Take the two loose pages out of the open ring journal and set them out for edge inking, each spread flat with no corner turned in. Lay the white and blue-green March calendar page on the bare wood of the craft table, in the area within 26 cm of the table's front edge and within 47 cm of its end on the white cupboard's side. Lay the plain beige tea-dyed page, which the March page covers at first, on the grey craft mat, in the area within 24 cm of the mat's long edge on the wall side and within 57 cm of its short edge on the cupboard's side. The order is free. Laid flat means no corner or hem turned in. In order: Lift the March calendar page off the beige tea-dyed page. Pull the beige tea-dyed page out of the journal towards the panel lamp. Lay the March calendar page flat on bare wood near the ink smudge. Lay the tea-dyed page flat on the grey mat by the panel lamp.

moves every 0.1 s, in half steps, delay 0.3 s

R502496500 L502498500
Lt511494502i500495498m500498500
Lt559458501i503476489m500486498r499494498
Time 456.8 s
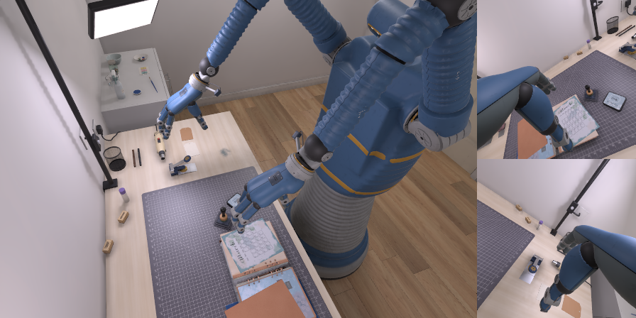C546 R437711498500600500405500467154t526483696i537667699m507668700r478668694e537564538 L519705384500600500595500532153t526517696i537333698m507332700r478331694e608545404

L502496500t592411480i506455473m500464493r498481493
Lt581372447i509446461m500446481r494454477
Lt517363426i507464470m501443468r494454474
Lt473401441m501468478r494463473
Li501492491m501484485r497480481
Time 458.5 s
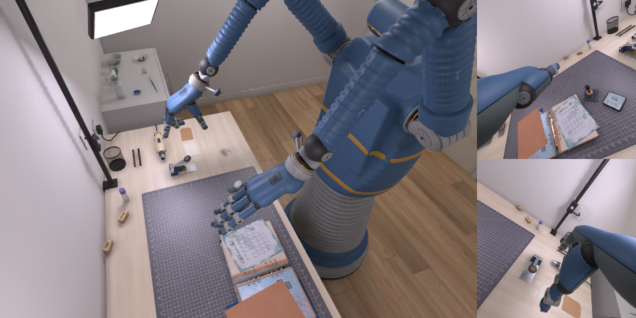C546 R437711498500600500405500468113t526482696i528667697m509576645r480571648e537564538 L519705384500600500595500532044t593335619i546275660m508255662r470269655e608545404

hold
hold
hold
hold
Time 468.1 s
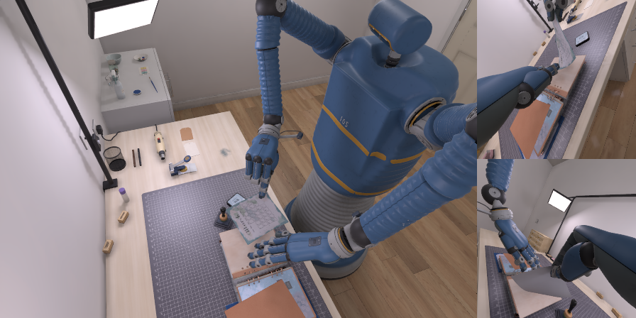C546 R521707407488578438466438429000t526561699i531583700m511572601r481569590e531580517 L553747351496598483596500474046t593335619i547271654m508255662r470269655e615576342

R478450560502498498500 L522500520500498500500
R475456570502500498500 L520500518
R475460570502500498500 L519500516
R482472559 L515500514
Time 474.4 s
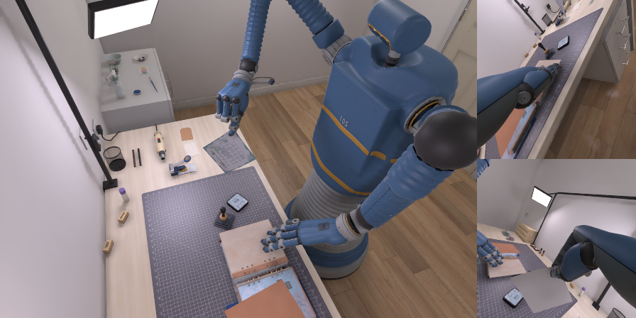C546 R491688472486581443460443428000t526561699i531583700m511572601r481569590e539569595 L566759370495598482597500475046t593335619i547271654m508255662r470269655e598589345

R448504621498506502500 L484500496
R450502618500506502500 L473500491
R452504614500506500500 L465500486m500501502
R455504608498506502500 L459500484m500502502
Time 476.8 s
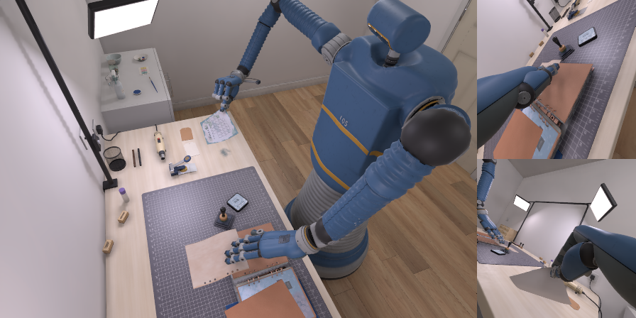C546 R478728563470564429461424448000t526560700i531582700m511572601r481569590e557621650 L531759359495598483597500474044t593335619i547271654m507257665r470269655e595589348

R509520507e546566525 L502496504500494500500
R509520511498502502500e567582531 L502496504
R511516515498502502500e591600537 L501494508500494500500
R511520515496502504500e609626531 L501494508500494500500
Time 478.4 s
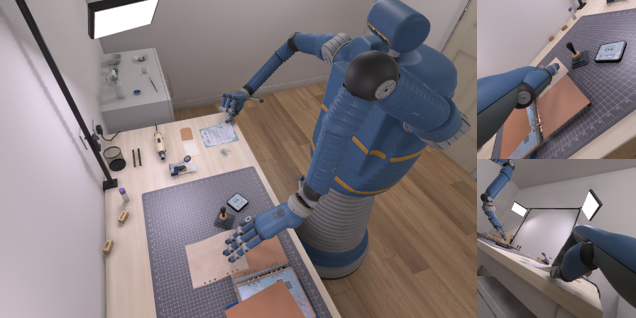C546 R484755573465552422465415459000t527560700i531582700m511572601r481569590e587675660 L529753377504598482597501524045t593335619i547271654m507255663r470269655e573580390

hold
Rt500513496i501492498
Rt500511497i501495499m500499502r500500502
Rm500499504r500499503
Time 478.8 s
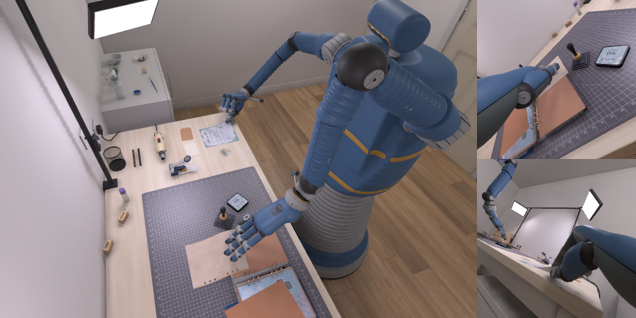C546 R484755573465552423465416459000t527560700i531582700m511572601r481569590e587675661 L529753380506598482595500530045t593335619i547271654m507255663r470269655e572580396

Rm500499505r500498504
hold
R502492496m500500502r500499502 L505498494
Ri501492497
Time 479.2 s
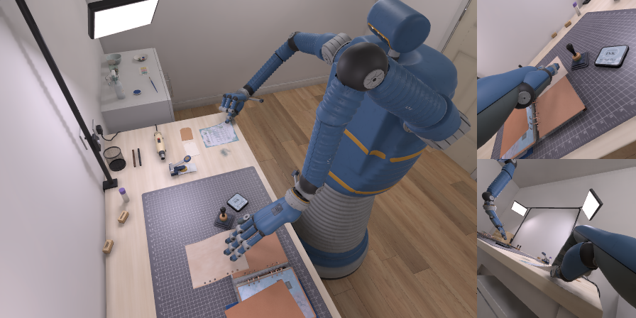C546 R484755573465553423465416459000t526561699i531584701m511571604r481568593e587675661 L529753380506598482596500529045t593335619i547271654m507255663r470269655e572580396

hold
R504494498t500510497
Rm500500499r500501499 L502498498
Ri502490497
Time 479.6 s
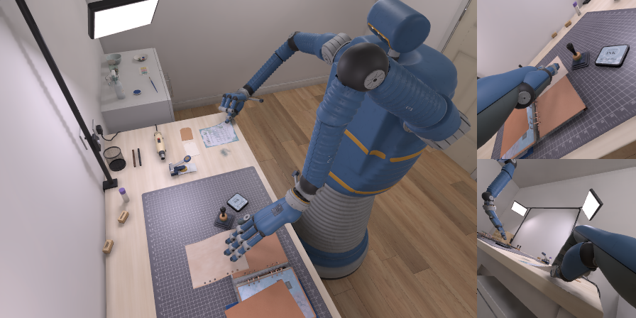C546 R484755573465553423465416459000t526562699i530585701m511571607r481567595e587674661 L529753380506598482596500529045t593335619i547271654m507255663r470269655e572580396

L500498498
R502494498t501505498i501494498m500500502r500499501 L487500493
R500490498t500495499i499506500m500499508r500498507 L467504489
R500488496t500486499i498516500m500499512r500497511 L446508481
R500486496t500484499i497518499m500499511r500498510 L434510479500500502500
R500486496t500488500m500500504 L428512477
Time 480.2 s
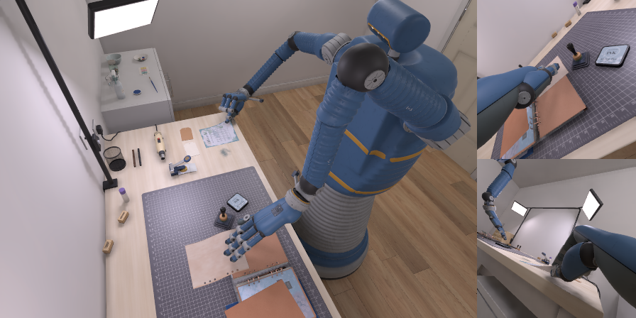C546 R484754573465553423465416459000t526562699i531585701m511571606r481567594e587674661 L528753380506598482596500529045t593335619i547271654m507255663r470269655e572580396

R502486498i499505500m500500502 L430514479
R506488505t500495501 L436518480
R509488509 L445518482
R512488517 L455522483
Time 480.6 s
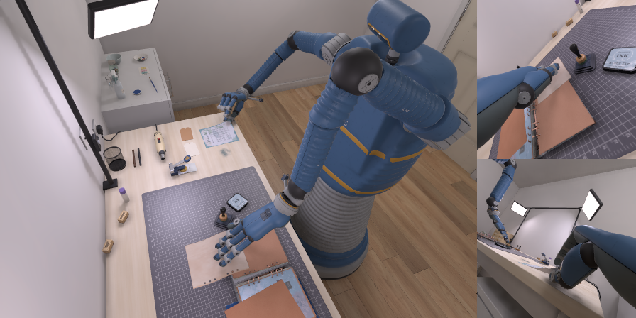C546 R483753572465553423465416459010t526550697i528602700m511570619r481564606e587673661 L518755376507598483596499530045t593335619i547271654m507255663r470269655e569583397

R516488524 L463526486
R519488528t500501500 L473528489
R517486528t500499500i500502500 L481528492
R516478524502498500500t500491500i499510500 L488524495
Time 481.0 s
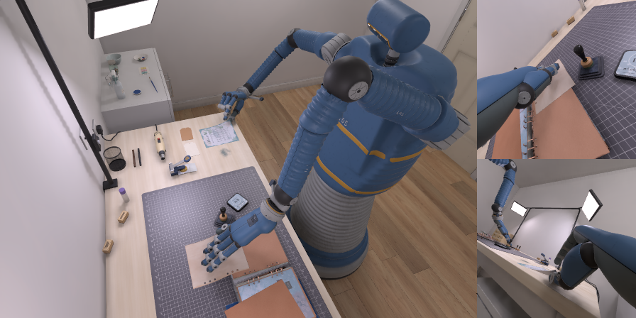C546 R484752573464553423465416459015t526545698i528603700m511570619r481564606e586670662 L507759373507598483596498530045t593335619i547271654m507255663r470269655e566589397

R514472520504498498500t500486500i498514500 L496520498500500504500
R515464516 L500512498
R513464511504496496500 L504506500
R510470505504498496500 L504504498e496510498
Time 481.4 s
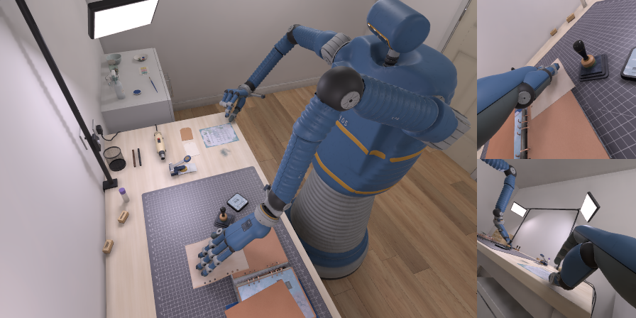C546 R486750578464553423465416459019t526543698i528606700m511570619r481564606e585664663 L503765372506598483596499529045t593335619i547271654m507255663r470269655e563595397

R506474499506496497500e398414460 Lm501500500e496510500
R505470492e433438467 L502502498
R506468497504496498500e456452476
R508458503506496497500e455432469 L498500498m501501501
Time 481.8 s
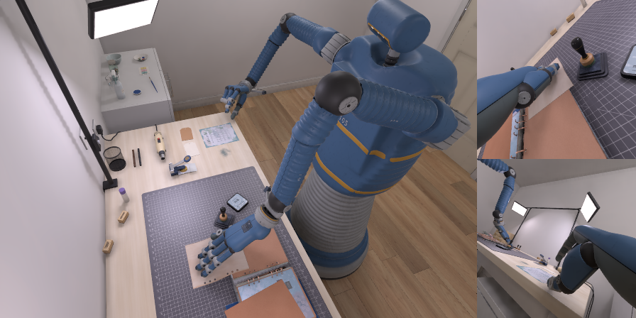C546 R488747581465555424464418456036t526532698i527617700m511570619r481564606e570647659 L502767372505598482596501530046t593335619i547271654m507255662r470269655e562597395

R509446507513496493500e446404456 L492500497
R507430507517496492500e443380444 L481500492
R508424505519496490500e452376439 L469500487500498498500i500499500m501502501
R508424505517494490500 L458498482
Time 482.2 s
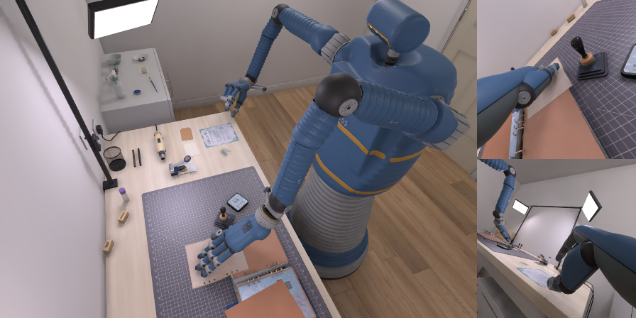C546 R488743582467558426463420453036t526532698i527617700m511570619r481564606e559634654 L502767372504598482595501530046t593335619i547271654m508254662r470269655e562597394

R506430505515494489500 L448498481
R506442505513494491500 L440498482i500499498m500502503
R504456502509496495500 L434498479500498498500i500498497
R504472500504496496500 L432498477
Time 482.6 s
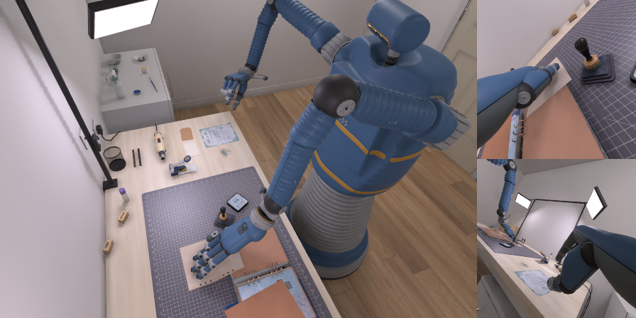C546 R489731584471568433459428445036t526532698i527617700m511570619r481564606e550611643 L497767370504598482595501531046t593335619i547270653m508255661r470269655e561599396

L434500477i501498496m501502503
L438500482500498500500i501497495
L445500482i502497494
L459500484i502497494m501503503
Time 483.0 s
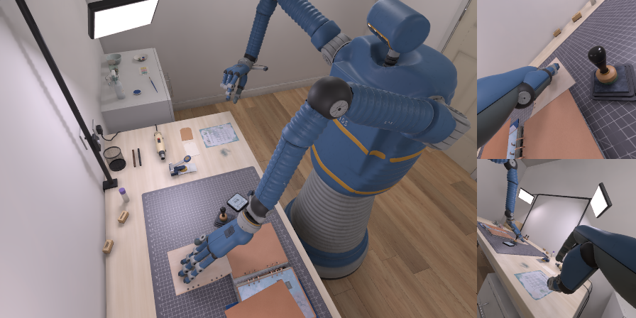C546 R490724585475574437457434439036t526532698i527617700m511570619r481564606e548598635 L485767366505598482595501532046t593335619i546270654m507255661r470269655e559603400

L471498487i502496492m501503503
L485498490i501495490
L494494495i500497495
L502488496i499503504
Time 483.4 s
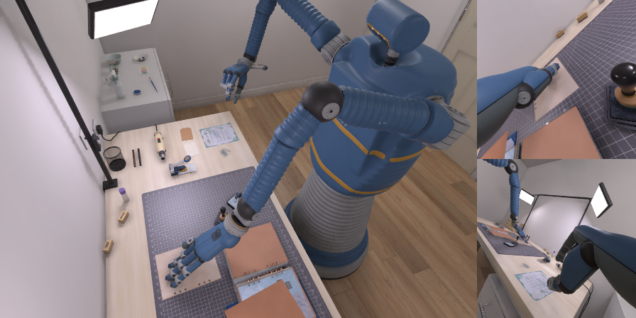C546 R490723585476574437457434439036t526532698i527617700m511570619r481564606e547598635 L475767363505598482594501533046t593335619i547271655m508255662r470269655e556608403

L504480498i499504506
L504470498i499504506
L506460499m499498499
L512450499i500501502m499498498
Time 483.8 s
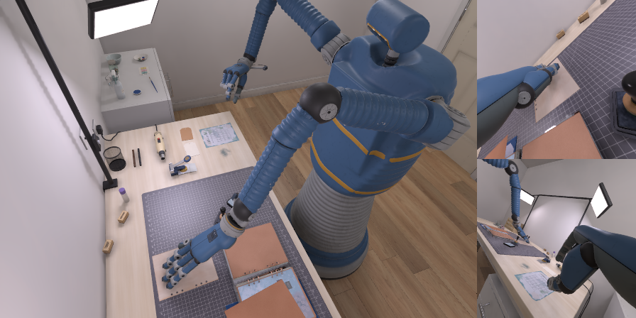C546 R490723585476574437457433439036t526532698i527617700m511570619r481564606e548598635 L472766362505598482595501533047t593335619i548267648m508257664r470269655e556609404

L518446502
L526444503
L538448498
L557452490
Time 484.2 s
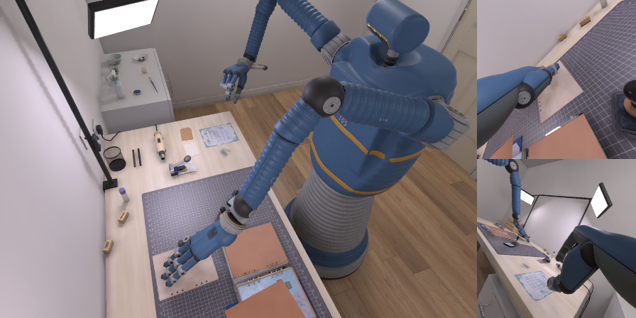C546 R490723585476574437457433439036t526532698i527617700m511570619r481564606e548598635 L473761362505598482595501532046t593335619i547271654m508255663r470269655e558604405

L578454480
L598456470
L612456463
L619460458e557440429
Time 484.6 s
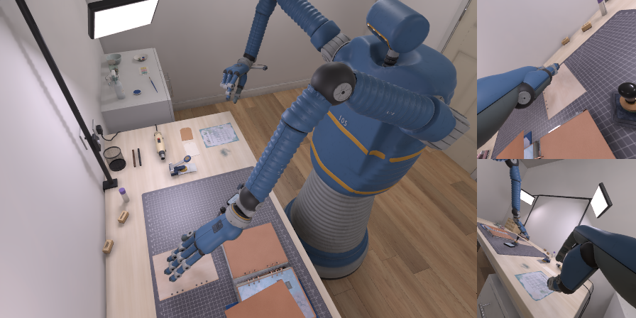C546 R490723585476574437457433439036t526532698i527617700m511570619r481564606e548598635 L478752363504598482595502532046t593335619i547271654m508255663r470269655e562594404

L621462456e561444428
L615468457
L606472460
L588478467
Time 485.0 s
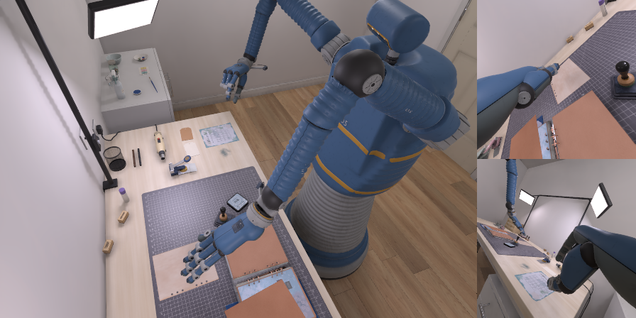C546 R490723585476573437457433439036t526532698i527617700m511570619r481564606e548598635 L496744357503598481595504532046t593335619i547271654m508255663r470269655e572581392

L565484474
L542490482
hold
hold
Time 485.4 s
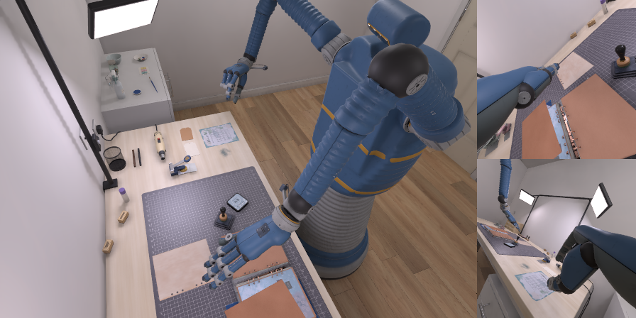C546 R490723585476574437457433439036t526532698i527617700m511570619r481564606e547598635 L514738351503598482595503532046t593335619i547271654m508255663r470269655e584572379

hold
hold
hold
hold
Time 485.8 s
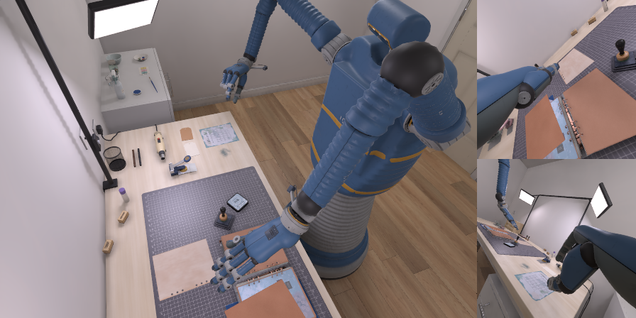C546 R490723585476574437457433439036t526532698i527617700m511570619r481564606e547598635 L519738349504598483595501532046t593335619i547271654m508255663r470269655e587571377

R504496498
hold
hold
hold
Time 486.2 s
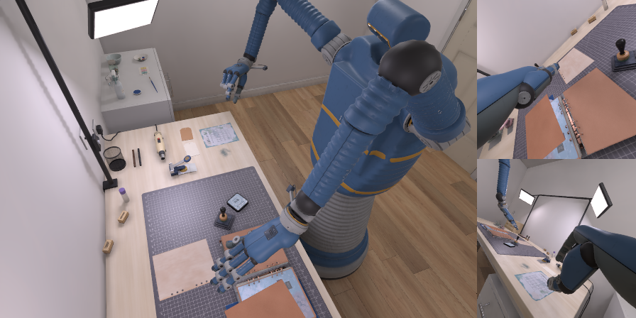C546 R490723585476574437457433439036t526532698i527617700m511570619r481564606e547598635 L519737349505598482595501532046t593335619i547271654m508255663r470269655e587570377

hold
hold
hold
hold
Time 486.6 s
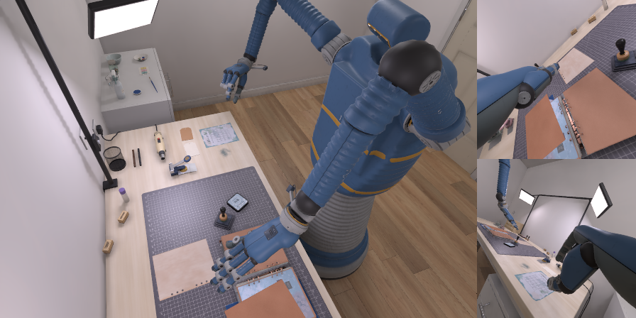C546 R490723585476574437457433439036t526532698i527617700m511570619r481564606e547598635 L519738349505598482595501532046t593335619i547271654m508255663r470269655e587570378

hold
hold
hold
hold
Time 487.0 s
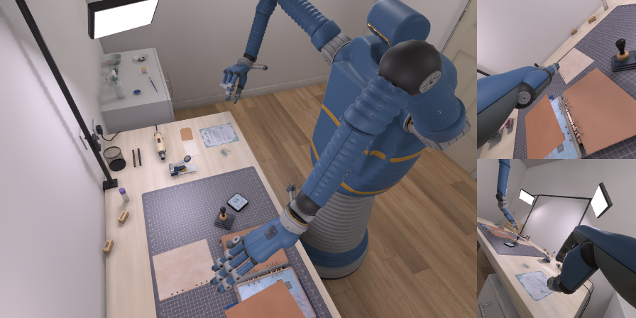C546 R490723585476574437457433439036t526532698i527617700m511570619r481564606e547598635 L519738349505598482595501532046t593335619i547271654m508255663r470269655e587570378

done
